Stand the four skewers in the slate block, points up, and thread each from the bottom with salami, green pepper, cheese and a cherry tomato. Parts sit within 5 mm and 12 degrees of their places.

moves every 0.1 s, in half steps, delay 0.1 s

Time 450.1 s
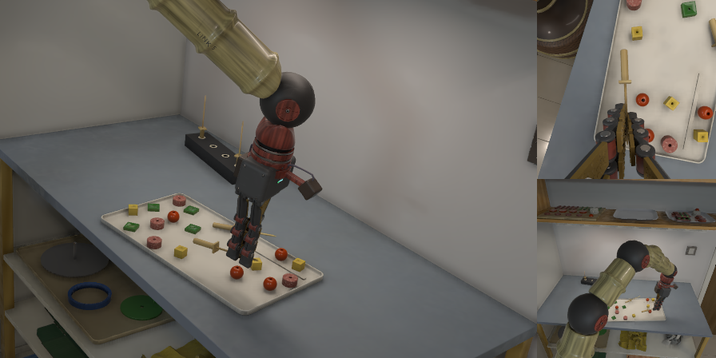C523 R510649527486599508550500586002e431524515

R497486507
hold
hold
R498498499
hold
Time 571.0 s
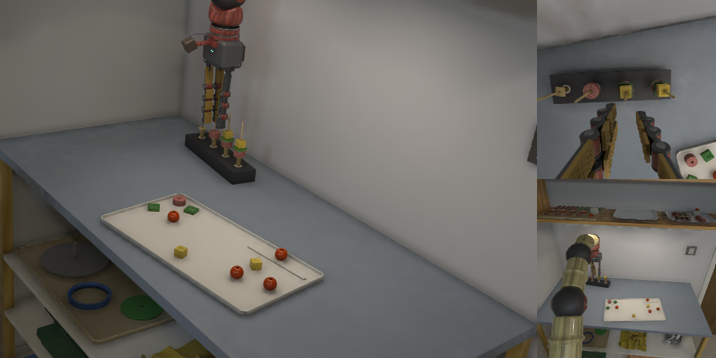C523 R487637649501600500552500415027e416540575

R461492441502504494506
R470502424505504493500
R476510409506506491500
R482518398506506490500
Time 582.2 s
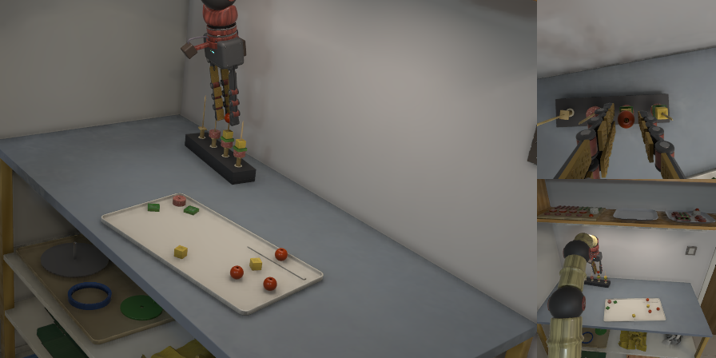C523 R497635655514599508552500415033e416540575

R500474500491500518500
R499480497492500514500
R500486496494500509500
hold
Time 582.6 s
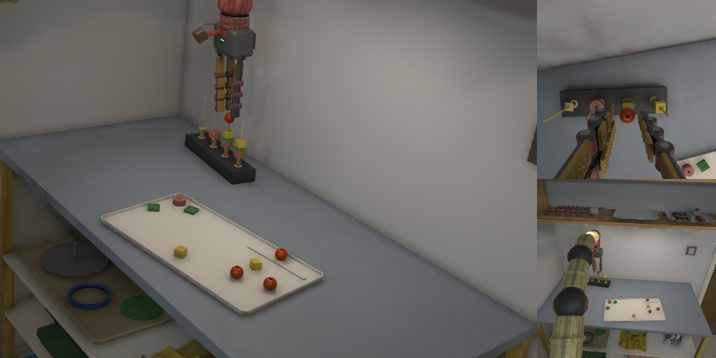C523 R497631656503600502553500415033e421548579

R499494497
hold
R499496497500500500477
hold
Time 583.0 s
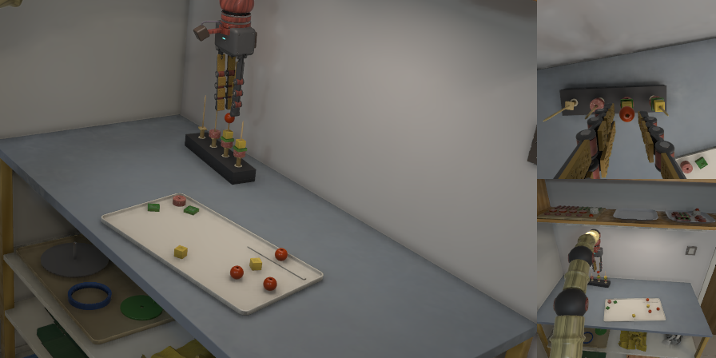C523 R497631656503600502553500415033e421549579

hold
hold
hold
hold
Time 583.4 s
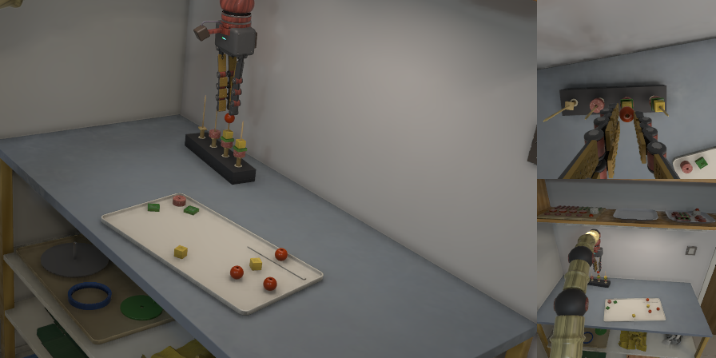C523 R497631656503600502553500415012e421549579

hold
hold
R497500497
R497504497
R499510497
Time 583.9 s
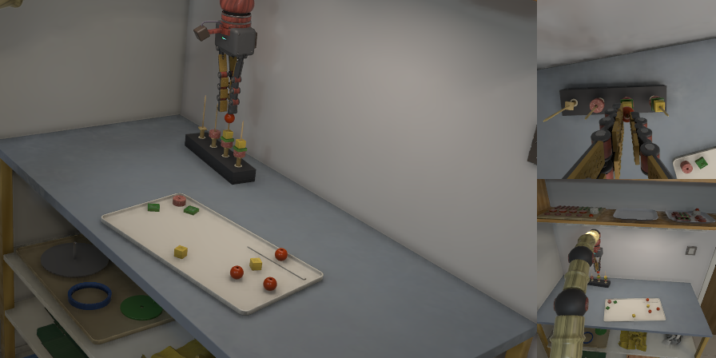C523 R497632656503600502553500415009e421549579

R499514497
R500522496
R498530495
R497532497
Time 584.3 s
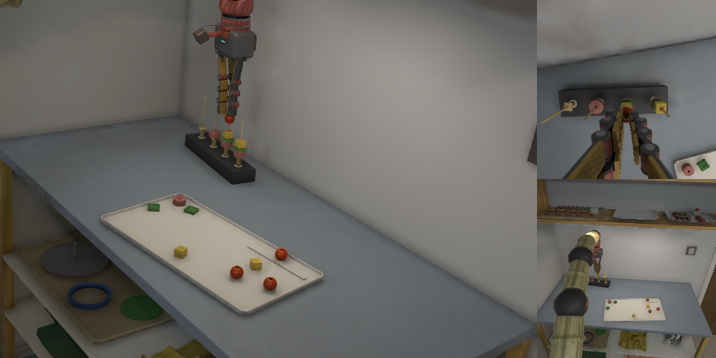C523 R497634656504600502553500415009e421550579

R497526497
R497518497499500502517
R498506495
R498498495
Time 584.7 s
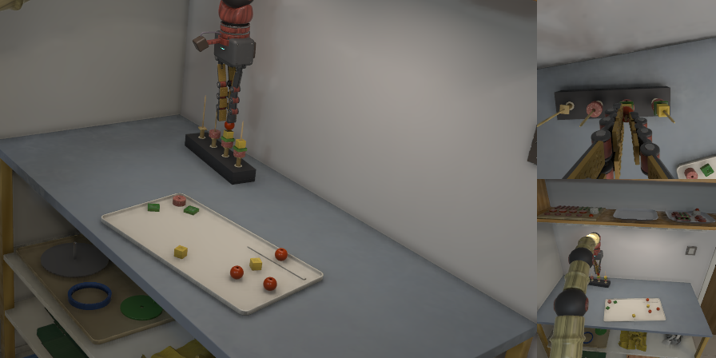C523 R497637656503600502553500415009e422551580

R498492495
R497490497
R497490497
hold
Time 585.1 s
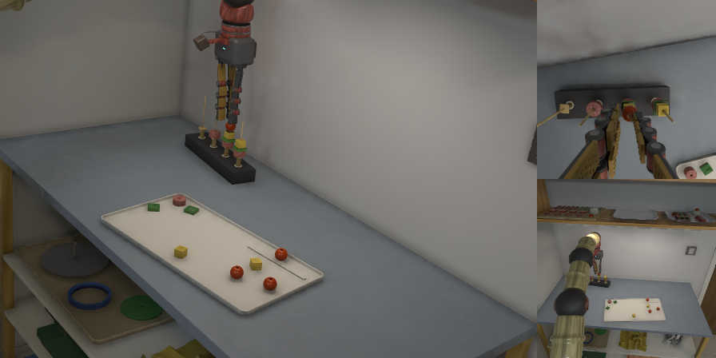C523 R497636656503600502553500415026e422551580

hold
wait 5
R498496495
hold
hold
